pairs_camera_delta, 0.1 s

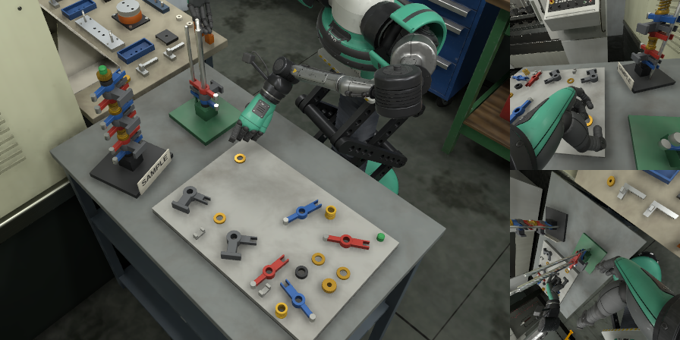R -133 -449 1443, 51 76 -41, -41 63 65, 96, tips 15 -12 123, 21 106 124, 4 106 125, -13 107 122, -28 104 102. L -52 -103 1365, -44 43 79, 37 -71 59, 22, tips 17 -22 106, 16 -74 108, 6 -44 73, -10 -40 65, -21 -39 59. Base. Camera 1079, -1 -63 -77

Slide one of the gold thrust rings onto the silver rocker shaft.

R: position x=+0 y=+0 z=+0 thumb thumb_x=+0 thumb_y=+0 thumb_z=+0 ring ring_x=+0 ring_y=+0 ring_z=+0 little little_x=+0 little_y=+0 little_z=+0 | L: position x=+11 y=+33 z=+2 rotation rx=-0.6 ry=-4.4 rz=-5.4 grip=+3 thumb thumb_x=+0 thumb_y=+4 thumb_z=+0 index index_x=+0 index_y=-1 index_z=-1 middle middle_x=+0 middle_y=+0 middle_z=+1 ring ring_x=+0 ring_y=+0 ring_z=+1 little little_x=+0 little_y=+0 little_z=+1 | base forward=+0 left=+0 turn_left=+0.0
